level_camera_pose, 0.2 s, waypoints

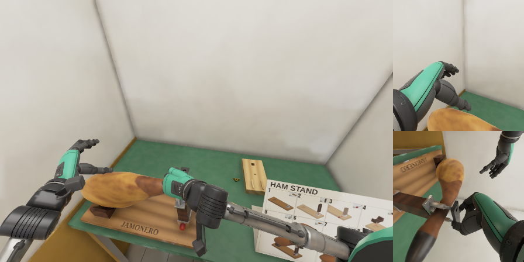R -50 431 309, 12 64 76, -99 1 15, 13, tips 15 27 124, 15 66 125, 7 45 63, -10 43 56, -22 42 51. L -309 354 348, 26 57 78, 55 58 -60, 93, tips 15 7 124, 21 -100 125, 4 -101 126, -12 -101 122, -27 -99 105. Base. Head -12 36. Camera 743, 0 59 81, 100 0 0
R488608327512564576401501515013t500500500i500500500m500500500r500500500l500500500 L423589337526557578555558440093t500500500i500500500m500500500r500500500l500500500 B500500500 E500500

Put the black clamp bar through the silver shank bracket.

R488609327512564576401501515000t501525491i504476492r500499500 Ll499499499 E501499
